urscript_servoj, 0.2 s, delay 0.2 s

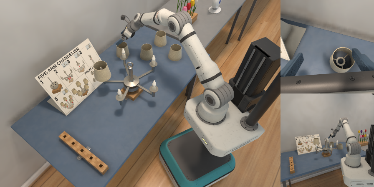R joints 80 50 72 49 35 104, 285 -751 193, 51 -43 -75, -64 -77 0, 110. Torso joints 464. Base. Camera 676 426 1157, -25 -56 -79, -90 43 -2
servoj([1.4018, 0.8723, 1.2521, 0.8638, 0.6033, 1.8095])
rq_move(0)
set_torso([0.464])
set_base([0.000, 0.000, 0.0000])

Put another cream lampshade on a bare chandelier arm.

servoj([1.4422, 1.0195, 1.1427, 0.8844, 0.5480, 1.8081])
